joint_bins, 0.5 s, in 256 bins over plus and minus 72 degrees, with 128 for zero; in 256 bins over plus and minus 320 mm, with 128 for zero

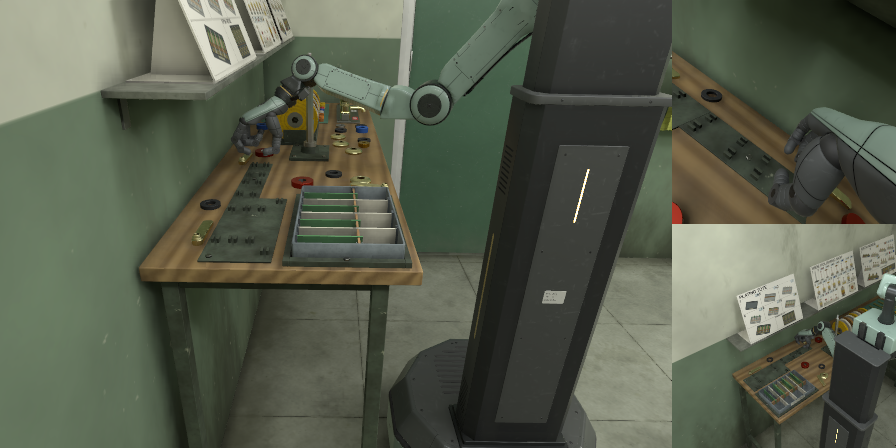R joints -71 31 74 25 -71 -25, 204 683 47, -15 6 -99, -13 99 9, 15, tips 22 32 129, 23 80 131, 8 52 89, -14 48 79. Torso joints 672. Base. Camera -985 474 407, 90 -1 -43, 0 -100 2

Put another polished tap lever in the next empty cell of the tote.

134 145 92 118 154 126 34 128 128 128 128 128 128 128 128 128 128 128 128 128 128 128 128
